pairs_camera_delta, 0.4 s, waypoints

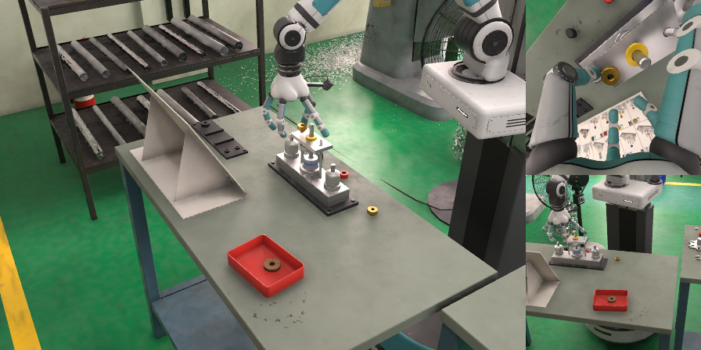R 72 -134 1495, 3 84 54, -86 29 -41, 71, tips 0 -44 147, 112 -37 130, 26 36 147, -25 35 147, -109 -35 133. Base. Camera 857, -3 -84 -54

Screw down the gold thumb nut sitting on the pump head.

position x=-12 y=+10 z=-15 rotation rx=-0.3 ry=+0.2 rz=+0.4 grip=+35 thumb thumb_x=+0 thumb_y=-18 thumb_z=+0 index index_x=+0 index_y=+0 index_z=-1 middle middle_x=+12 middle_y=+15 middle_z=+0 ring ring_x=-11 ring_y=+15 ring_z=+0 little little_x=-4 little_y=-1 little_z=-3 | base forward=+0 left=+0 turn_left=+0.0
